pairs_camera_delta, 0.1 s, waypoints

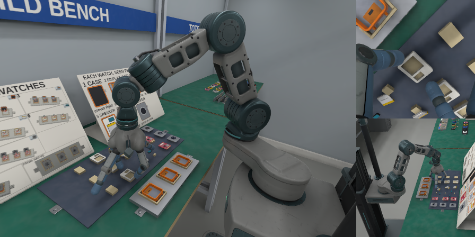R -160 164 596, -9 90 43, -87 -28 41, 51, tips 0 -35 157, 124 0 138, 0 35 157, -124 0 138. Base. Camera 1253, 9 -90 -42

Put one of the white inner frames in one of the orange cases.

position x=-1 y=+12 z=+5 rotation rx=-0.2 ry=-0.1 rz=+0.3 grip=-1 index index_x=+0 index_y=+0 index_z=+0 middle middle_x=+0 middle_y=+0 middle_z=+0 ring ring_x=+0 ring_y=+0 ring_z=+0 | base forward=+0 left=+0 turn_left=+0.0
